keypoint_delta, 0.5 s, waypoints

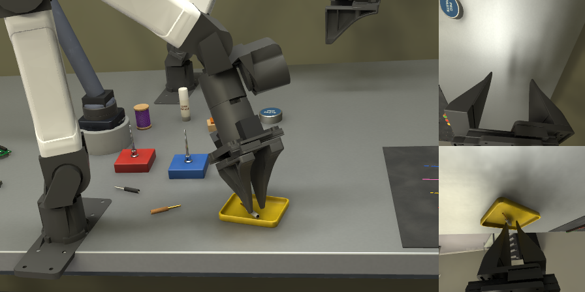R 8 491 840, 28 84 -47, 89 -5 45, 17. L 196 391 1332, -5 100 -4, 25 5 97, 75. Camera 1362, -4 42 90, 100 9 0

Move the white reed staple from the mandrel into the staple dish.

R500469500495500500495502500 L500500500
